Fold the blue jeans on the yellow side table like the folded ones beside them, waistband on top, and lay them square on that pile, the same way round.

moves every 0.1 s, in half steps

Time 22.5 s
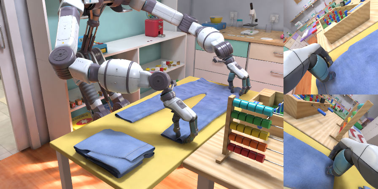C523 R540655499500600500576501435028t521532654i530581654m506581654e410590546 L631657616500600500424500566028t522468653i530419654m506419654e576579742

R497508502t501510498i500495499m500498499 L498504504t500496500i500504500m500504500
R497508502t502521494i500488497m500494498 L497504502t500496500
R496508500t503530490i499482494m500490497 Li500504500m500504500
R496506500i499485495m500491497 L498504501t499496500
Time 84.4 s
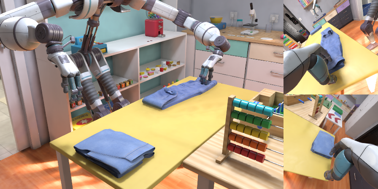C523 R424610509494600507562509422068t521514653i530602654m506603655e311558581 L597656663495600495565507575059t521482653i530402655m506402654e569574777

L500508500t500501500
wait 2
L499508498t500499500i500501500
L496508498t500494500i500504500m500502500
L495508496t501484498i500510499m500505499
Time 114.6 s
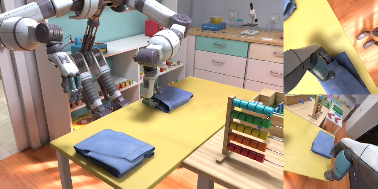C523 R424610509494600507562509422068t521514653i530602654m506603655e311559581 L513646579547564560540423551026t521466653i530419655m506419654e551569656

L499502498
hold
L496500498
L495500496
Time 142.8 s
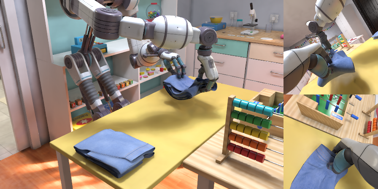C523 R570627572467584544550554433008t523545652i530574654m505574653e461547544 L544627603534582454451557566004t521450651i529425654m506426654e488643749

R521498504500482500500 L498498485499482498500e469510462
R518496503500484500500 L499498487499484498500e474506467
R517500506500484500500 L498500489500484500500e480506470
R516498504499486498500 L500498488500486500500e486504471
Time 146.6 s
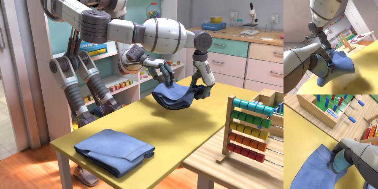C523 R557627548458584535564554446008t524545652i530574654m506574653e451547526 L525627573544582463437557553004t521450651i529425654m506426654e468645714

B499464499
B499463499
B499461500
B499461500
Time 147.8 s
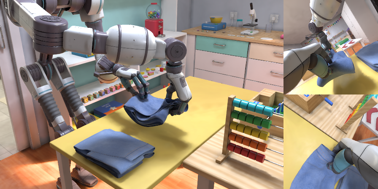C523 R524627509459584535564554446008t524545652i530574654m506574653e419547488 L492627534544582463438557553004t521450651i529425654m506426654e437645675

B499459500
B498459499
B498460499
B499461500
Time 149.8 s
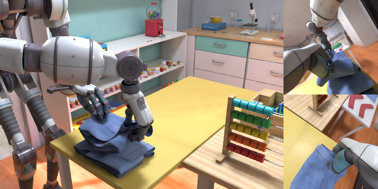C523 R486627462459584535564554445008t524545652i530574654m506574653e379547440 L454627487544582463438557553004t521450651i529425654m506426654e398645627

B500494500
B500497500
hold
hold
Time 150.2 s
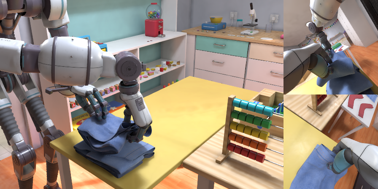C523 R485627461459584535564554445008t524545652i530574654m506574653e378547439 L453627486544582463438557553004t521450651i529425654m506426654e397645626

hold
hold
hold
hold
hold
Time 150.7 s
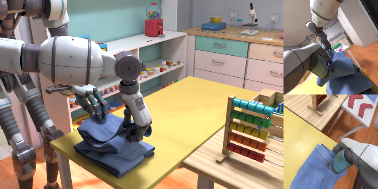C523 R485627461459584535564554445008t524545652i530574654m506574653e378547439 L453627486544582463438557553004t521450651i529425654m506426654e397645626

hold
R500500500 L500500500e512498505
R500502500 L500504500e523496508
R500506500 L500506500e529494511
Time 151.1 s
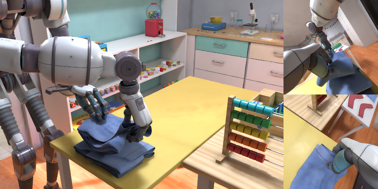C523 R485627461459584535564554445008t524545652i530574654m506574653e378547439 L453628486544582463438557553004t521450651i529425654m506426654e399644627

R500510500 L500510500e527494510
R500510500 L500510500e514496508
R500514500 L498516501e502500508
R500516500 L498518501
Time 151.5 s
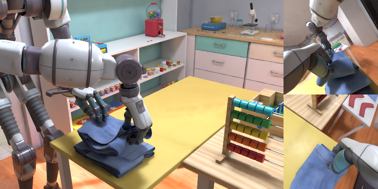C523 R485630461459584535564554445008t524545652i530574654m506574653e378548439 L453631486544582463438557553004t521450651i529425654m506426654e402643628

R500518500 L498520501
R500518500 L500520500
R499518498 L499522498
R499520498 L499522498
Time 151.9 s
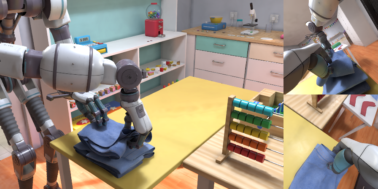C523 R485634461459584535564554445008t524545652i530574654m506574653e378550440 L453635486544582463438557553004t521450651i529425654m506426654e401644630

R499520498 L499522498
R500522500 L500524500
R500522500 L500524500
R500520500 L498522501
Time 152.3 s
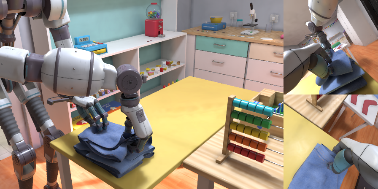C523 R485638461459584535564554445008t524545652i530574654m506574653e379552441 L453640486544582463438557553004t521450651i529425654m506426654e399644631

R497520499 L499520498
R497518499t501526490 L499520498e501500506
R498516501 L502518499
R500514500 L502516499
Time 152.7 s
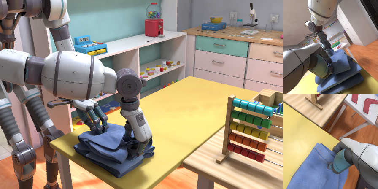C523 R485641461459584535564554445008t524545652i530574654m506574653e379554441 L452643486544582463438557553004t521450651i529425654m506426654e399644632

R500514500 L502514499
R498512501i499480493 L502512499
L502508499
R499506503t501526489 L502506499
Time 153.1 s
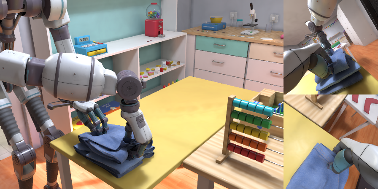C523 R485642461459584535564554445008t524545652i528574655m506574653e379555442 L452645486544582463438557553004t521450651i529425654m506426654e398644633

Rt501527489m500492497
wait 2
Ri501479492
hold
Lm501510496
R497500502t500519493i500485494m501495498 L506494494t503485494i500514495m501507497
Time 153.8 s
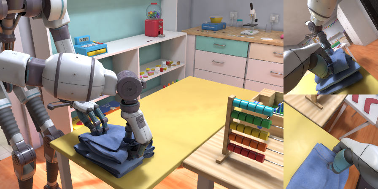C523 R485643461459584535564554445008t524545652i530574655m506573653e379555442 L452645486544582463438557553004t521450651i529425654m506426654e398644633

R496498505t498506498i500494498m500499500 L510488490t501498499i501506498m500503499
R494498506t497493501i500504500m500505501 L510488490t500511502i501497500m500496500
R494500506t497495501i500501500m500502501 L508494493t500509502i501499500m500499500
R495498503t497492501i500504500m500505501 L507496496t500511502i500495501m500495500
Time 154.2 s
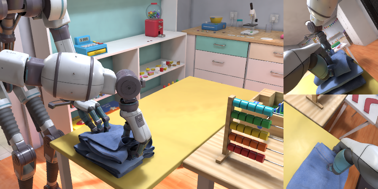C523 R484642462459584535564554445017t522539653i530577655m506577654e378554441 L454643485544582463438557553015t521459653i530424654m506423654e399644631

R495498503t498496500i500501500m500502500 L505498497i500498501m500498500
R497498502t499493500i500505500m500506500 L503498498t501509500i500495500m500495500
R497500502t500499500i500502500m500503500 Lt501505500i500499500m500499500
R497498502t501498500i500505499m500506500 L502498499t501507500i500495500m500497500
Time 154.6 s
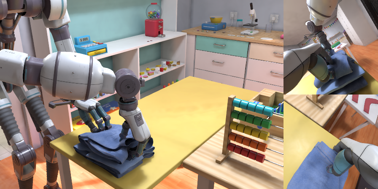C523 R484641462459584535564554445027t520534653i530582655m506582654e378554441 L455642484544582463438557553026t521467653i530421654m506420654e400644630

R497498502t501500500 L499498498
R497498502t501496500i500506500m500507500 L499496498t500508500i500492500m500495500
R498498504t500498500i500503500m500504500 Lt500505500m500498500
Rt500495500i500506500m500506500 L502498499t501507500i500492500m500495500
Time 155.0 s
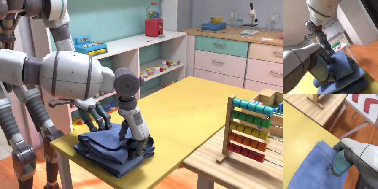C523 R483641462459584535564554445035t521532653i530587654m506588654e377554440 L455642484544582463438557553037t521473653i530415654m506416654e400644630

R498498501t500497500i500503500m500503500 L502498499i499493500
R497498502t500494500i500506500m500506500 L502498499t501507500i499491500m500494500
R497496502t500497500i500503500m500503500 L500498500i500498500
Rt500494500i500506500m500506500 L500496500t500507500i500496500m500494500
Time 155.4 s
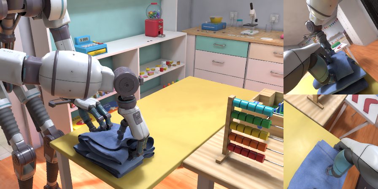C523 R483640463459584535564554445046t521527653i530594654m506594654e377553440 L455641484544582463438557553050t521479653i529407654m506410654e400644629

R499498503t500493500i500507500m499507500 Lt501508500i501495500m500494500
Ri500507500 L500498500i500494500
R502500499i500504500 L498500501
R504500495 L495500503t500501500i500497500
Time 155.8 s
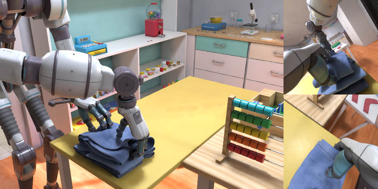C523 R483640463459584535564554445059t521520653i530601654m505600654e377553440 L454641484544582463438557553061t522485653i530403654m506405654e400644629

R508500493i500499501m500499501 L492500507t500495500i500501500m500501500
R510500490i500498501m501498501 L490500510t500489500i500505500m500503500
R514500488i500497500m501497500 L488502511t500484499i500509499m500505499
R515500487i500496500m500497500 L485502511t500484498i500510499m500505499e496500514
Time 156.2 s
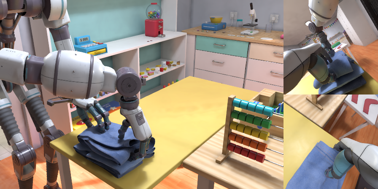C523 R485640461458584535564555446057t521520653i530598655m506598655e379553441 L452641486544582463438557553044t522473652i530409654m506408654e398644631

R517500486 L484500512t500504500i500497500m500497500
R517500486 L483498514m500495501
R517500486m500499500 L483500514i500493501
R519498485 L483500514
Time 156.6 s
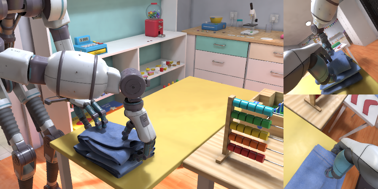C523 R488640458458584535564555446056t521520653i530596655m505596655e382554443 L449640489544582463438557553053t522478653i530405654m506405654e397644634

R518500483 L483500514
R517500486 L483500514
R515500487 L483500514
R515498487 L485500513
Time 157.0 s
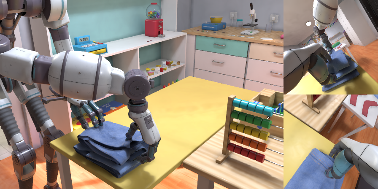C523 R492640454458584535564555446055t521520653i530596655m505596655e385554446 L445640492544582463438557553055t522479653i530404655m506404655e393644637

R515500487 L486500512
R513502490 L490500510
R509502492 L491500508
R506500494 L494502506
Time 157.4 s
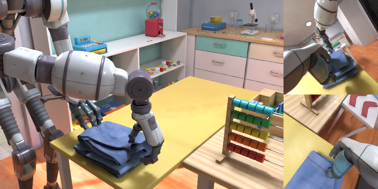C523 R495640452459584535564555446055t521520653i530596655m505596655e388554448 L443640494544582463438557553055t522479653i530404655m506404655e391644640

R504500495 L495502503
Le506498503
hold
hold
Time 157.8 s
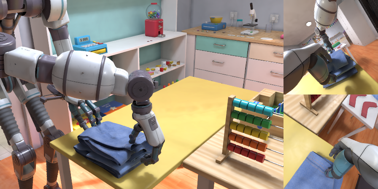C523 R495640452459584535564554446055t521520653i530596655m505596655e388554448 L443640495544582463438557553055t522479653i530404655m506404655e392644640

R500500500
hold
hold
hold
R500496500 L501496502
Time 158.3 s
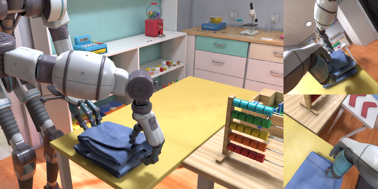C523 R495640452459584535564554445055t521520653i530596655m505596655e388554448 L443640495544582463438557553055t522479653i530404655m506404655e392644640

R499492498t500499500i500501500m500501500 L499494503501500502500t500501500i500499500m500499500
R498482497 L497488506
R498474497499500498500 L496484509502500503500t500502500
R497464495t500498500i500502500m500502500 L496478514504500502500t500502500i500498500m500498500
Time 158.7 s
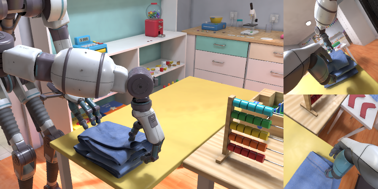C523 R495636452459584535564554445057t521519653i530597655m505597655e387552447 L442638496542583463437556554057t522480653i530403655m506403655e392644641

R494458494499502498500t500499500i500501500 L497472515505502504500
R493452492498502497500t500496500i500503500m500504500 L498468520506502506500t500503500i500497500m500497500
R492448491t500499500i500501500m500501500 L499464522506500506500t500502500i500499500m500499500
R489450488497500499500t501496500i500504500m500504500 L498464524506500506500t500504500i500497500m500496500e515498498
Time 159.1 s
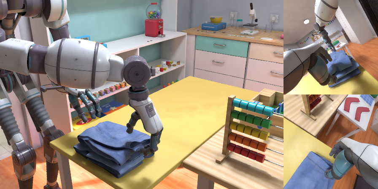C523 R494628450461586534565552444061t521517653i530599655m505600655e384547443 L442633499540585466436553556061t522483653i530401655m506401655e394644641

R487456489496500498500t501499500i500501500m500501500 L501464525506500506500t500501500i500499500m500499500e520498498
R483462487497502495500t500496500i500504500m500504500 L509464527507500508500t500504500i500496500m500496500e523498496
R479472487497504495500t500499500i500501500m500501500 L513466527508500509500t500501500i500499500m500499500e526498492
R473474485495506496500t500496500i500504500m500504500 L514468529509500511500t500504500i500496500m500496500
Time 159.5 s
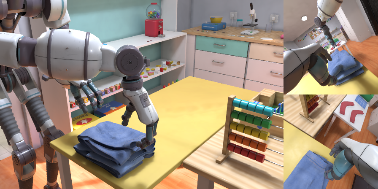C523 R490619447464588532565548442068t521514653i530602655m505603655e378542438 L443625506534589470433546559068t521486653i530398655m506398655e399643640

R469474486495504496500t500499500i500501500m500501500 L517468529510500510500t500501500i500499500m500499500
R461474485495504496500t500495500i500504500m500504500 L521466532510498510500t500504500i500496500m500496500
R455476487495506496500t500498500i500501500m500501500 L522468534511498512500t500501500i500499500m500499500
R446478487495506496500t500495500i500505500m500504500 L523470533511500512500t500504500i500496500m500496500
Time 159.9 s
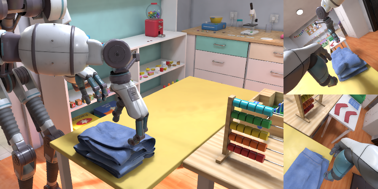C523 R483614444469590530565543437074t521510653i530605655m505606655e368539432 L446618513527593476430536561074t521489653i530395655m506395655e405642637

R441478486495506496500t500498500i500502500m501501500 L528468532511500512500t500501500i500499500m500499500e545492481
R435480487495504496500t500495500i500505500m501505500 L529470534511500512500t500504500i500496500m500496500
R431480489494504494500t500498500i500502500m500502500 L532470535511500512500t500501500i500499500m500499500
R427484489495504496500t500495500i500505500m500505500 L533474534511500512500t500504500i500496500m500497500
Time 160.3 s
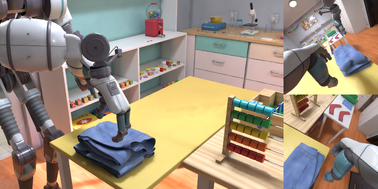C523 R470609442474593527564538433082t521507653i530609655m506610655e353536425 L452612520519597483427525564079t521492653i530392655m506392655e413640634

R424486488495506496500t500498500i500502500m500502500 L535476533510498510500t500501500i500499500m500499500
R421488490495506496500t500495500i500505500m500505500 L538480534510498510500t500504500i500496500m500496500
R421490490495504496500t500497500i500502500m500503500 L538482534510498510500t500501500i500499500m500499500
R422492492496504498500t500495500i500505500m500505500e419488484 L539484531509500511500t500504500i500497500m500496500
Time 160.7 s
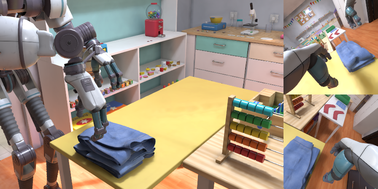C523 R453607439478595524563532429091t521502654i530614655m506614655e335535420 L459608528511599490425515565085t521494653i530389655m506389655e421638631

R422494492498504497500t500497500i500502500m500503500e421488488 L537488527508500509500t500501500i500499500m500499500
R426494492498504497500t500495500i500505500m500505500 L537490525509500508500t500504500i500496500m500496500
R429494493496504498500t500498500i500503500m500503500 L535492524508500507500t500501500i500499500m500499500
R437496495t500495500i500505500m500505500 L534494522506500506500t500504500i500496500m500496500
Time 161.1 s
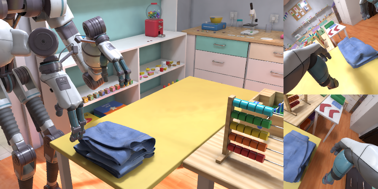C523 R438605438482596522562528427101t521497653i530619655m506619655e319533418 L466606533505600496425506566091t521497653i530386655m505386655e427636630

R442498496497502499500t500497500m500503500 L530498520506498506500t500501500i500499500m500499500
R451500496t500495500i500505500m500505500 L526498517506498506500t500504500i500496500m500496500
R460500495499502498500i500502500m500503500 L523496512505500504500t500501500i500499500m500499500
R473500497t501496499i500504499m500505499 L516498507t500504500i500496500m500496500
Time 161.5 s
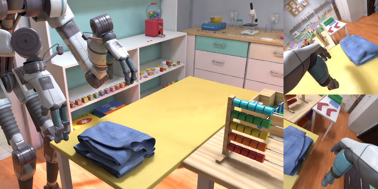C523 R427605437484597520561526425112t521491653i530624655m506624655e308533418 L472605537500600499425501566097t521500653i530383655m505383655e431634630

R483500498t501495499i500505499m500506500 L510500506503500501500t500507500i500494500m500494500
R493500500 Lt500509500i500491500m500491500
Rt500497499m500503500 Lt500510499i500491499m500490500
Li500494499
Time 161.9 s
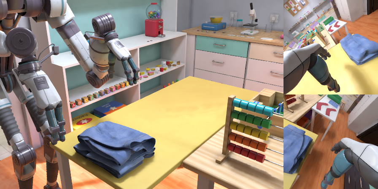C523 R425605437484597520561526425119t522486652i530629654m506630655e305533419 L473605538500600500425500566117t521510653i530373654m505374655e432633630

hold
Lm501498500
hold
hold
R505500501
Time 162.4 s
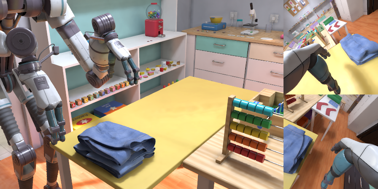C523 R425605437484596521561526425119t522486652i530629654m506630654e305533419 L473605538500600500425500566119t521513652i530370654m506370655e432633630

R512500505
R522502510501500502500
R532502516502500503500
R543502522505498504500
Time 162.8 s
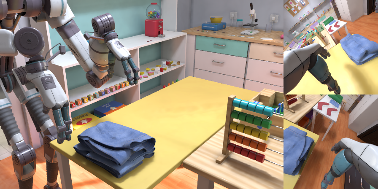C523 R430605439482596522560528425119t522486652i530629654m506630654e310533418 L473605538500600500425500566119t521513652i530370654m506370655e432633630

R550500527505498504500e560496500
R556502530505496504500
R562502531505496504500
R567504533506496506500
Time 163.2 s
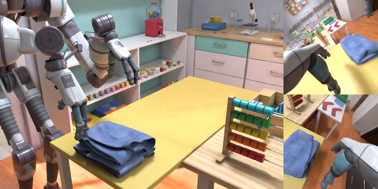C523 R442606445478594525561533428119t522486652i530629654m506630654e324533419 L473605538500600500425500566119t521513652i530370654m506370655e432633630

R570502533506498506500
R570504533507496505500
R568506534507496505500
R566508534508496507500
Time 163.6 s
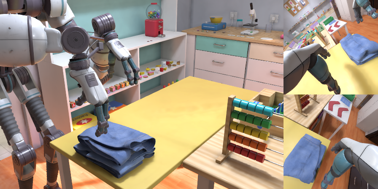C523 R456607453473592529561540432119t522486652i530629654m506630654e341535422 L473605538500600500425500566119t521513652i530370654m506370655e432633630

R565508532508496507500e578500522
R561510529508496507500e571502523
R558512529507496505500
R554522529
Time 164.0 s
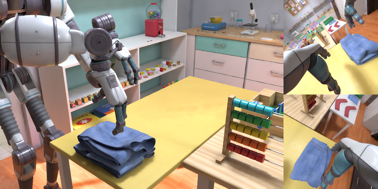C523 R469609459467588534561547437119t522486652i530629654m506630654e357536427 L473605538500600500425500566119t521513652i530370654m506370655e432633630

R550532527
R542544524500500500500
R534548519
R523548512
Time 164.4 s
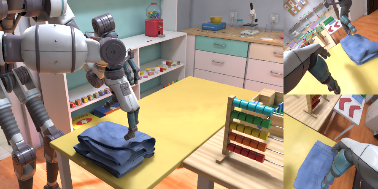C523 R477618464467588534561548437119t522486652i530629654m506630654e367541432 L473605538500600500425500566119t521513652i530370654m506370655e432633630

R510544506
R501538502
R498534501
R500530500
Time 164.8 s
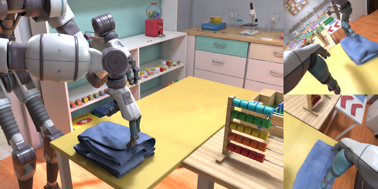C523 R478626464467588534561547437119t522486652i530629654m506630654e369545433 L473605538500600500425500566119t521513652i530370654m506370655e432633630

R500528500
R500524500
R500522500
R500518500
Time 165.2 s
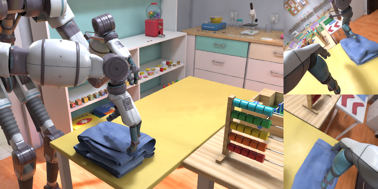C523 R478630464467588534561547437119t522486652i530629654m506630654e369547434 L473605538500600500425500566119t521513652i530370654m506370655e432633630

R498514501
R500510500i500501500
R500508500m500501500
Ri499500500
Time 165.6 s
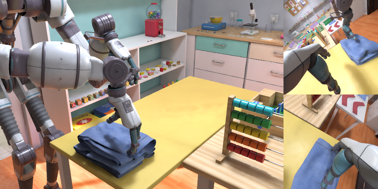C523 R478632464468588534561547436119t522486652i530629654m506630654e369549434 L473605538500600500425500566119t521513652i530370654m506370655e432633630

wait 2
Ri500501500
R500498500
R500494500
R500488500
